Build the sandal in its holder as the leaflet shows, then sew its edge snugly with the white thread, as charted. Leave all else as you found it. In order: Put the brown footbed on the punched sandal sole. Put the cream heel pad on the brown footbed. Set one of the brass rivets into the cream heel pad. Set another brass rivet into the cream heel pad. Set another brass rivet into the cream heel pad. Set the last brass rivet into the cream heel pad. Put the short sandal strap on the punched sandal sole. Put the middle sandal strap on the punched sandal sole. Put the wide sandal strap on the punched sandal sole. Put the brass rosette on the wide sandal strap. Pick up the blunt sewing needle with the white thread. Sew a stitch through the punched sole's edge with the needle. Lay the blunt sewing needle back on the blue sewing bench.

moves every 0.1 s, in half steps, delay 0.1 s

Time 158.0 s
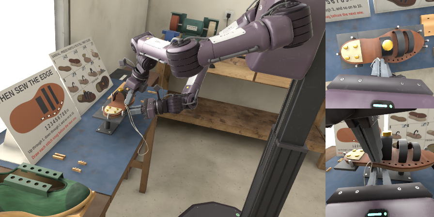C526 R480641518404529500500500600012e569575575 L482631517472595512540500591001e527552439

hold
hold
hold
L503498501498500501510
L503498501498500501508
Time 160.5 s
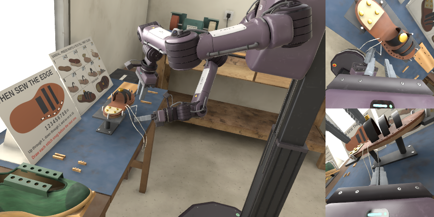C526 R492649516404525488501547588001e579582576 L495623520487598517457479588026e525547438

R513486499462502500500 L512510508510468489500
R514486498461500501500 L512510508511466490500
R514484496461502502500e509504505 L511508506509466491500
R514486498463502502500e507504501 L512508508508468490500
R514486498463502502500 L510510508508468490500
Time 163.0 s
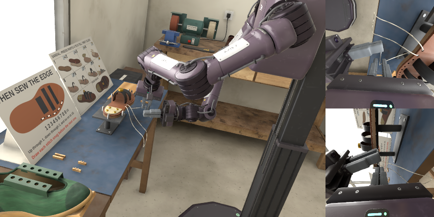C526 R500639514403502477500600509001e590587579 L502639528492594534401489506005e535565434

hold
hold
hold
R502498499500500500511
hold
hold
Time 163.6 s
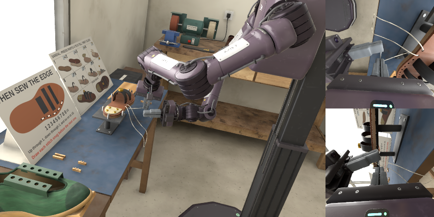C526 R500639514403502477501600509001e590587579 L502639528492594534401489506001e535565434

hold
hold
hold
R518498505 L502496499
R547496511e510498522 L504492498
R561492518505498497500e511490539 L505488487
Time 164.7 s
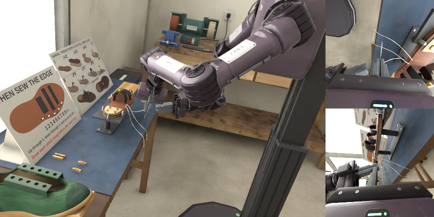C526 R513634521406518472511596524012e592579596 L504636512489593535402484509001e538563421

R503476516527488478500 L521506393501518526500e554464389
R498482514527486478500 L521506393501518526500
R491486513527486478500 L519506394501520526500
R485488511526486479500 L519508394499520527500
R484490508526486479503 L521506393499518527500
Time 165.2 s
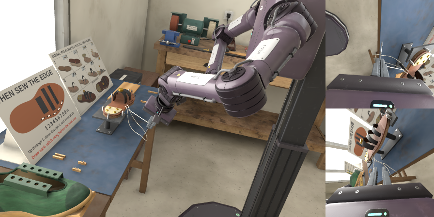C526 R512629525416545469525582551012e589564611 L509637482473588539411461526001e554553391

R482492508527488478500e474454514 L521506393501518526500
R480492509527488478500e468456508 L521506393501520526500
R480492509527486478500 L521506393501520526500
R480492509527486478496 L519504394502518528500
R481492511527486478500 L519504394500518529500
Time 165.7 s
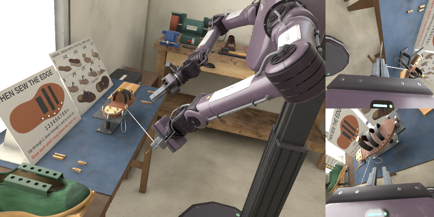C526 R506627527431567474532561573015e583552614 L514639452460580545429442540001e572534375

R481492511529486478500 L521506393499518527500
R480492514528486476500 L522506395501518526500
R482492513527488477500 L523504397501518526500
R482492513527488478500 L522504395499518527500
R482492513529486478500 L522504395500518529500
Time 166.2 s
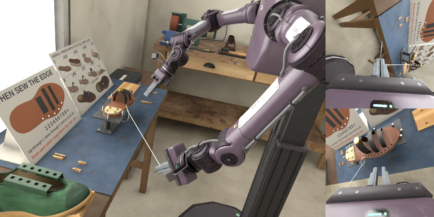C526 R500625530449585486531533589011e571548608 L519641423450568553454427550001e579523372

R482490513529486478500 L522504395502518528500
R482490513529488478503 L521504398501518526500
R482488513527488478500 L522504400499518527500
R487490510520490482500 L522504410500516524500
L518502430500512520500
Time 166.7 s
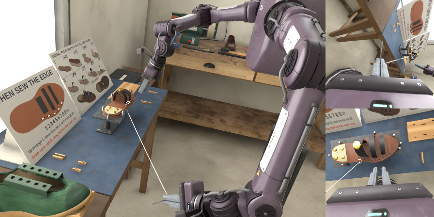C526 R494622533468595505523503597015e556542593 L525642394445554563484419556001e578530373

R503498505504498498496 L513500452501508513500
L512498473
L508498488
L502500495
hold
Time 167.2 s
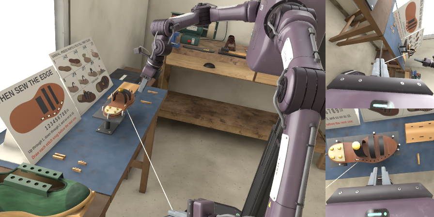C526 R494622534470595507522499598010e554541590 L528643384444550566493417556001e580543375

L502498499498500501500
hold
hold
hold
hold
L497498526495500504500
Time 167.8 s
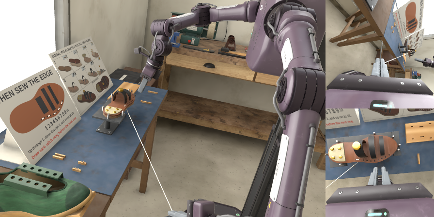C526 R494622533470595507522499598010e554541590 L528643383444550566493418556001e580543375

L493500552492500510500
L490500578487500515500
L487498596482500517500
L488498603480500518500
L487498601480502518500
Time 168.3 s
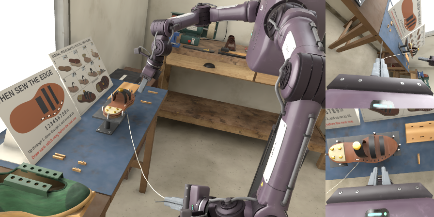C526 R494622533470595507522499598010e554541590 L525643399439550561501423564001e578535374

L485500600482502519500
L485500602482500519500
L486500603482500519500
L485498602481502520500e484536512
L485498602481500520500
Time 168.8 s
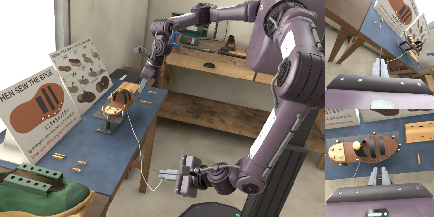C526 R494622533470595507522499598010e554541590 L520644427430548553514437576001e577537374

L485498602482500519500
R503498501 L487498601482500517500
L485498602482500517500
L485498602481500520500
L485498602481502520500
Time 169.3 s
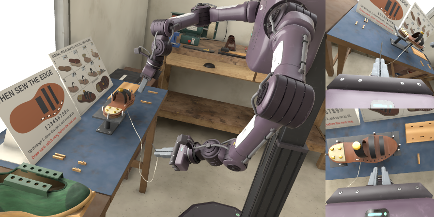C526 R494622533470595507522500598010e554541590 L516644455422544544524455586001e573553381

L485498602482502519500
L485496602482500519500e481574568
L487498601482500519500e483572576
L487498601481500520500e488568583
L487498601481500520500
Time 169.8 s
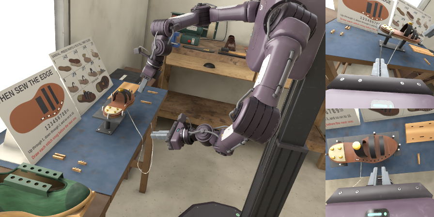C526 R494622533470595507522500598010e554541589 L511644483415536538531476592001e569573398

L485498602482500519500
L476502595482500517500
L466508584483500517500
L458516566492500510500
L452524549
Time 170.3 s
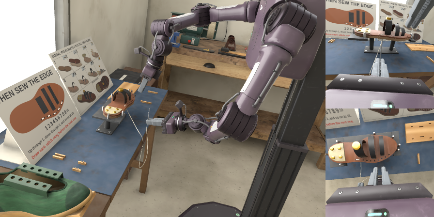C526 R494622534470595507522500598010e554541589 L504645509409526533534498594001e568588423

L446528532
L445528523499500498500
L452526520
L461520516
L479512507
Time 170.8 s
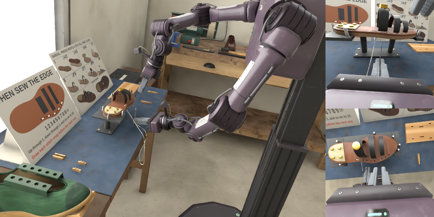C526 R494622534470595507522500598010e554541589 L490652519409525532533500594001e565590438

L495502503
hold
hold
hold
hold
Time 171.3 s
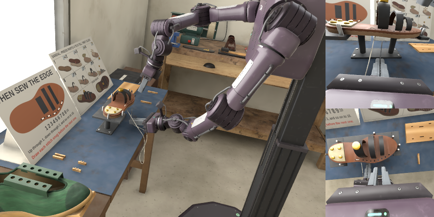C526 R494622534470595507522500598010e554541589 L487654520409526532533500594001e564590441

hold
hold
hold
hold
hold
hold
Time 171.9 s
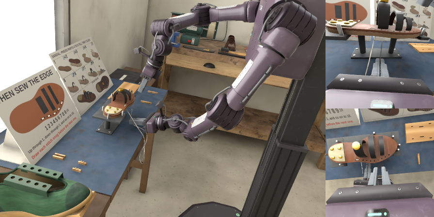C526 R494622534470595507522500598010e554541589 L487654520409526532533500594001e564590440

hold
R494510478 L494498501
R486522456 L484500503
R483526444500502500500 L479500503
R482526447 L481500502
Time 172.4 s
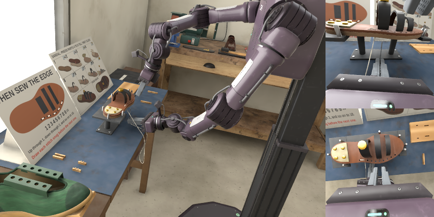C526 R492625528470595507522500598010e552542585 L484654521409526532533500594001e564590441

R481520463 L489498501501500502500
R477514480 L496498502
R477512493 L501496502
R478510499 L501492502
R486504502 L502490499
